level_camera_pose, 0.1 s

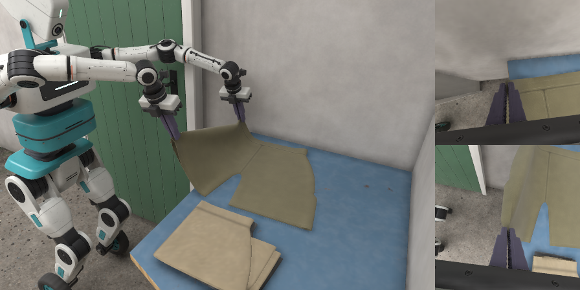R -144 529 989, 25 93 26, 88 -10 -46, 4. L 113 629 1337, 24 94 26, 88 -10 -46, 6. Base. Camera 1533, 0 50 87, 100 -1 0
R464632497525593526588490454004 L528657584524594526588490454006 B500500500

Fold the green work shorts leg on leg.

R468629495527593524588486454000 L530656584527593525588487454004
